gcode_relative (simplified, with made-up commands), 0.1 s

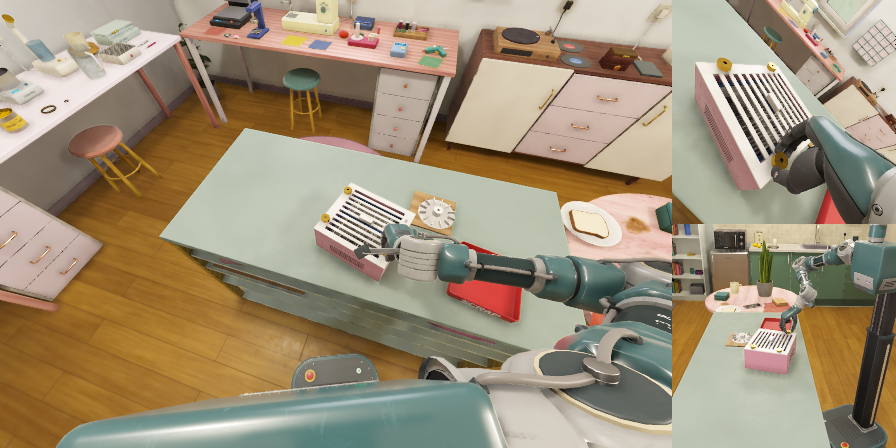R 392 -174 132, 0 0 -100, 99 -14 0, 18, tips 15 29 124, 24 61 125, 7 62 125, -10 40 59, -21 40 53. Base. Head -5 58. Camera 119 -10 730, 53 -4 -85, -9 -100 0

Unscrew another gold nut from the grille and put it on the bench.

G91 G1 X-0.4 Y0.3 Z-0.1 A-0.2 B0.2 C10.8 S2.9
